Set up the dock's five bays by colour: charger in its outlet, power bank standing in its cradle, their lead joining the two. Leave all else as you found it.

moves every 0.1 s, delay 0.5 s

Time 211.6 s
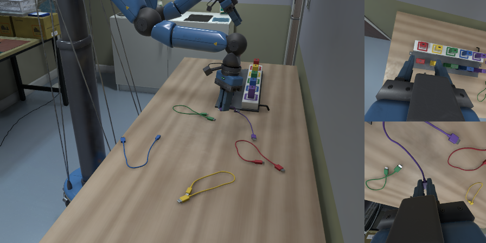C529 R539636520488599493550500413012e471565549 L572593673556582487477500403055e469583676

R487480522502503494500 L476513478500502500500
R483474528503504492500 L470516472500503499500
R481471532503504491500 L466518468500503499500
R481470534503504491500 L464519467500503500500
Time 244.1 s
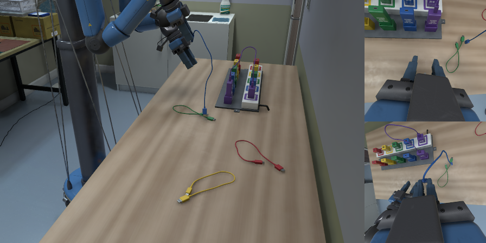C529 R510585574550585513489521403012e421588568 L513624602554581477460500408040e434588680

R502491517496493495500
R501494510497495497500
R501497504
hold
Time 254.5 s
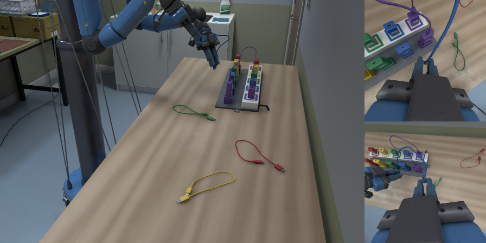C529 R522587565564577504507500400012e420588568 L543622602537581454423498436016e453587666

R528523516500502499500 L538511497500481499500
R520516512500502499500 L531512497500484499500
R512509508 L524512498501486499500
R505503505 L515510499501490499500
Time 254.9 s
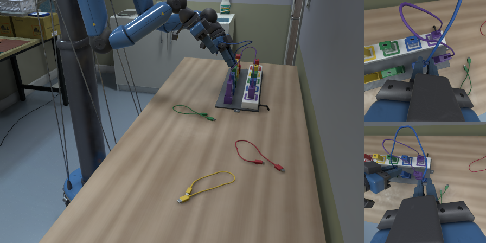C529 R538601573564577501501500400012e429587569 L563623601550580466445499417016e466583659

L507506500500494500500
L502503500
hold
hold
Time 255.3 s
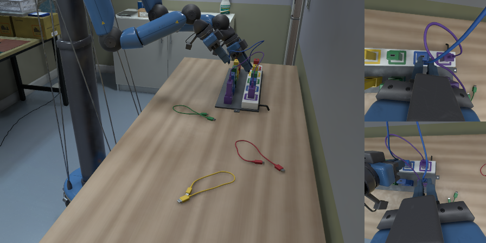C529 R548610578564577498498500400012e434586571 L577627600557579479466499406016e474579653

R500500500
hold
hold
L499501500
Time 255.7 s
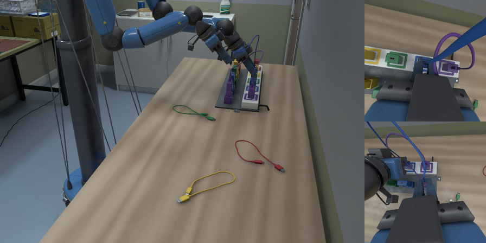C529 R550611579564577498497500400012e435586571 L582630600559579486476500403016e479576649

L499503501499501499500
L499503501498502499500
L499503500
L500504500
L500506500
L500505500
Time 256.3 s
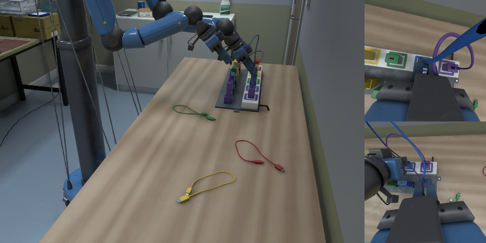C529 R550611579564577498497500400012e435586571 L582631600559579485476500403016e478576650

L500505501
L500506501
L500506501
hold
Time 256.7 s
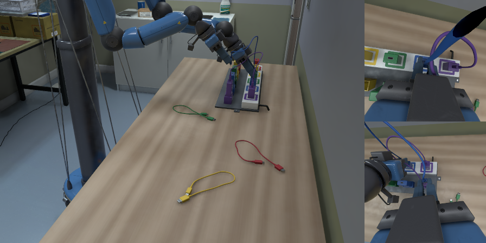C529 R550611579564577498497500400012e435586571 L581633600559579483475498403016e478576650

hold
L500507501501500502500
L500509501
L500511500
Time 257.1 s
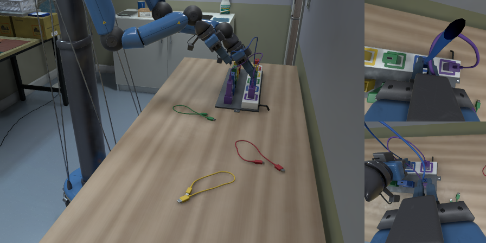C529 R549611579564576498497500400012e435586571 L582633600560578483475498403016e478576650

L500514500501500502500
L501514500
L501515500500500503500
L501516500
hold
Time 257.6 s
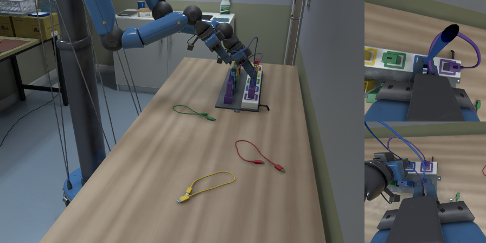C529 R549610579564576498497500400012e435586571 L582634600560578483475498403016e479576650

hold
L501511501500500502500
L500507501
L500502500500500501500
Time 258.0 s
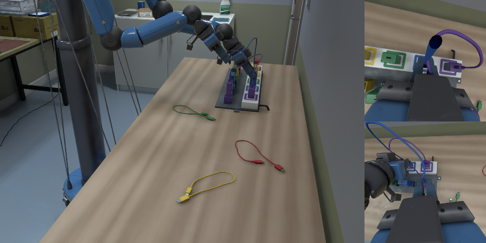C529 R549610579565576498497500400012e435586571 L582635600560579483475499403016e480575649

L499498500500500500500
L499497500
hold
hold
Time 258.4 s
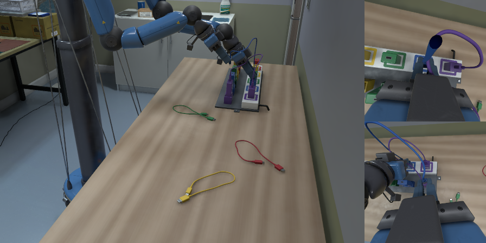C529 R549610579564576498497500400012e435586571 L582635600559579484475499403016e479575649

L500497500500500499518
R499500500 L500498500
hold
hold
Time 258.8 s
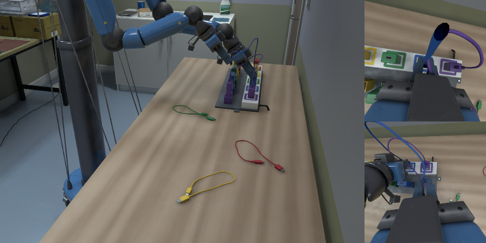C529 R550611579564577498497500400012e435586571 L582635600559579484475499403016e479576650

hold
hold
hold
hold
hold
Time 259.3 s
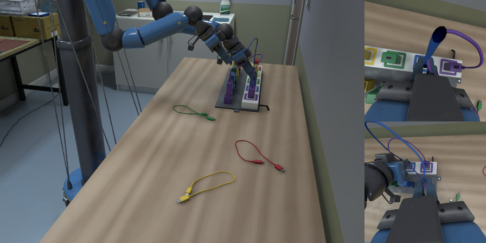C529 R550611579564577498497500400012e435586571 L582635600559579484475499403016e479576650

L497497501
L494493502
L489487503
R499499501 L485481505
R499498505 L483476506499501500500
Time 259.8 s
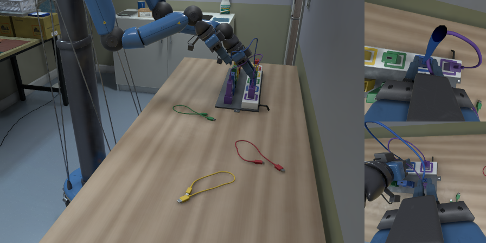C529 R550611579564577498497500400012e435586571 L582634600560579484475499403034e478576650

R499498510500501500500 L483473508499502501500
R500498518500503500500 L488473515499504502500
R501500526500504499500 L494475522498505502500
R503506532500505499500 L500480530498505502500
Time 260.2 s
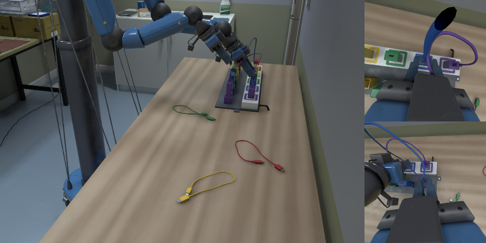C529 R550611579564577498497500400012e435586571 L579631601560579484475499403034e476578651

R506513534500506500500 L504485537499505502500
R509520532500507501500 L508495542500501501500
R511524528500507500500 L510505544501497500500
R511525522501506500500 L511511540502495499500
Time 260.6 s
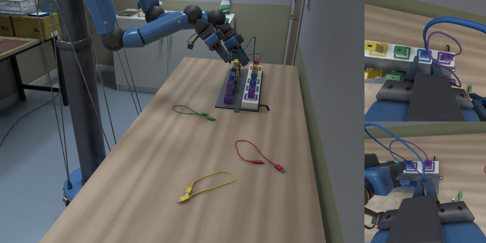C529 R549610585564576496494500400012e436585573 L572618606558579480470497405034e468582658

R508523516501505500500 L510513534502494498500
R505517510500504500500 L507511524502495497500
R502511506500502500500 L504507515501497498500
R501505503
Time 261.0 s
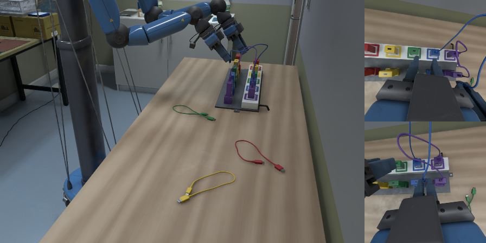C529 R553617599564576490484500401012e442583579 L574614623555580476467495406034e467583664

L500500502
L500499500
hold
hold
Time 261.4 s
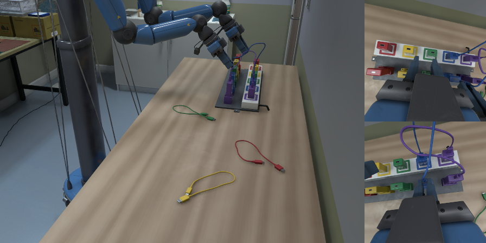C529 R556626606563576485477500403012e446581582 L578619636559579482474498404034e466584666

hold
R500500500500501500500
R500501500
R500502500500501500500
R500503500
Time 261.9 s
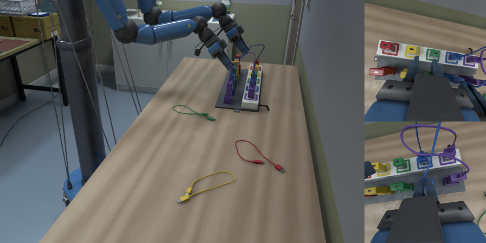C529 R556627606563576486477500403012e446581582 L578619637559579483474498403034e466584667

R500504500
R500504499
R500505499
R499507499
R499507500
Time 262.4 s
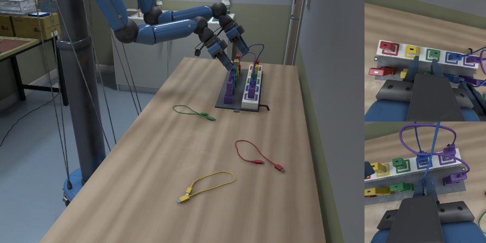C529 R556628606563577485476500403012e446581583 L578619637559579483474498403034e466584667

R499508499
R500508499
hold
hold
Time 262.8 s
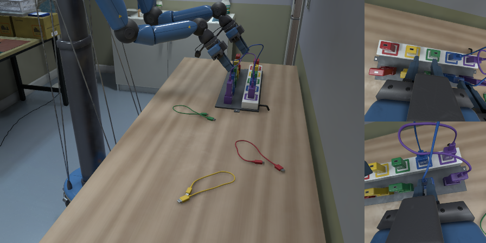C529 R557629606563576485476501403012e446581583 L578619637559579483474498403034e466584667

hold
R499509499500501503500
R499512499
R500515499501500504500
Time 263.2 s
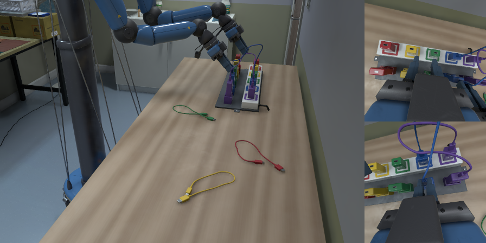C529 R557629606564575484476501403012e446581583 L578619637559579483474498403034e466584667

R500518499501499505500
R500517499501500505500
L503502500
hold
hold
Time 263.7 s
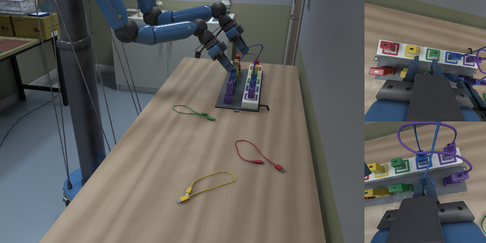C529 R557630606564575484475500403012e447581583 L577619637559579483474498403034e466584667

hold
R499513499
R499509499501500503518
R500505499500500501500
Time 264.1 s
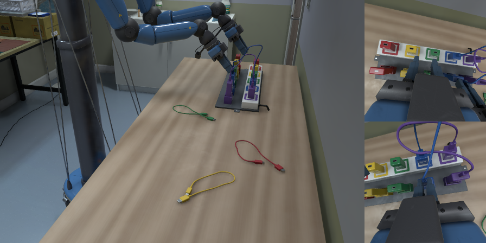C529 R557630606563576484475500403012e448580583 L577619637559579483474498403034e466584667

R499501499
R499500500
R500500500500500500500
hold
hold
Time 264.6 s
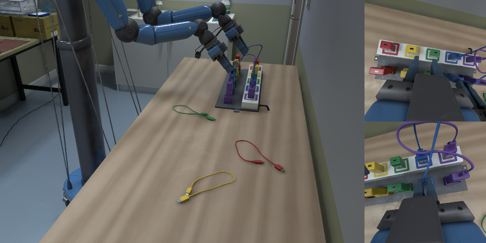C529 R557630606562577484475500403012e447581583 L578619637559579483474498403034e466584667

hold
hold
hold
R497497501 L498500498502501499503
